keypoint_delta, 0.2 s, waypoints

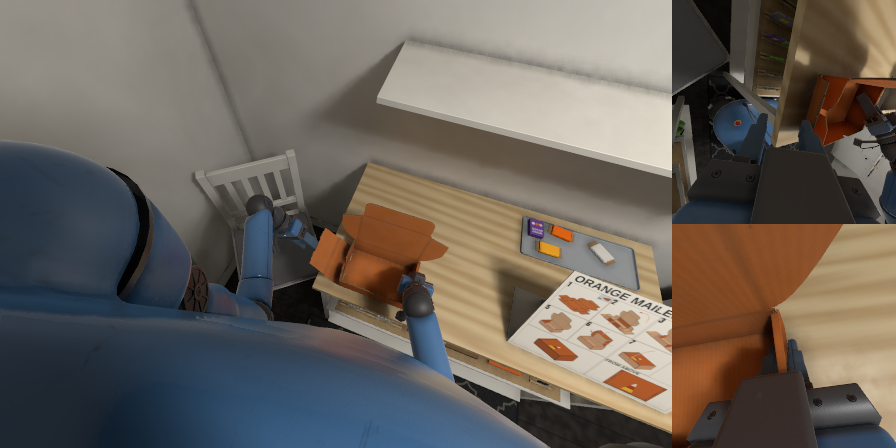R 260 870 284, 22 78 59, 93 0 -36, 13. L -92 821 384, 55 82 -12, 77 -56 -29, 46. Base. Camera 900, 0 87 49, 100 0 0

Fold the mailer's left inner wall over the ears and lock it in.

R500501500506502498496501501 L502501499499501500498500502 B500500500
